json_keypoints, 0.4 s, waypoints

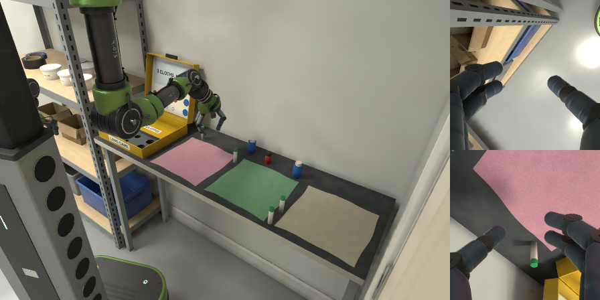R 462 -358 116, 13 -1 -99, -53 84 -8, 42, tips 0 -30 145, 12 29 147, -12 29 146. L 269 251 82, 47 8 -88, -87 -15 -48, 50, tips 0 34 145, 12 -32 147, -12 -32 147. Base. Camera -578 -662 718, 82 19 -54, 24 -97 2
{"right": {"points": [447.3, -357.0, 235.5, 479.0, -384.5, 118.8, 445.8, -331.8, 114.1], "thumb": [0.0, -30.3, 145.3], "index": [11.5, 29.5, 146.5], "middle": [-11.5, 29.0, 146.3]}, "left": {"points": [212.0, 240.6, 187.6, 238.5, 245.3, 65.6, 298.7, 255.7, 98.9], "thumb": [0.0, 34.2, 145.4], "index": [11.5, -32.5, 146.7], "middle": [-11.5, -32.5, 146.7]}, "base": [0.0, 0.0, 0.000]}

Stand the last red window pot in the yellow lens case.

{"right": {"points": [450.9, -531.1, 229.5, 464.3, -561.7, 110.2, 444.8, -502.9, 109.0], "thumb": [0.0, -30.4, 145.2], "index": [11.5, 29.6, 146.5], "middle": [-11.5, 29.1, 146.3]}, "left": {"points": [212.2, 240.3, 187.6, 238.5, 245.0, 65.5, 299.0, 255.5, 99.0], "thumb": [0.0, 34.4, 145.4], "index": [11.5, -32.8, 146.8], "middle": [-11.5, -32.8, 146.8]}, "base": [-0.1, -0.1, 0.000]}
